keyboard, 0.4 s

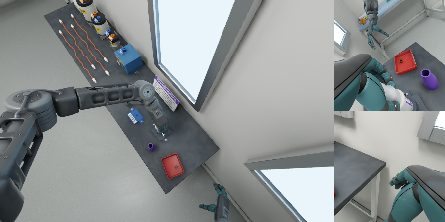R 198 866 -94, -32 91 27, 65 0 76, 96, tips 15 -12 123, 21 106 124, 4 106 125, -13 107 122. L -40 775 225, 0 100 0, -61 0 79, 25, tips 17 -24 124, 24 -62 125, 7 -66 125, -10 -43 55. Base. Camera 934, 0 93 36, 100 0 0

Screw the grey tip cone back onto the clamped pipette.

L> a3 f1 i1 e52 x15 thumb -1 1 0
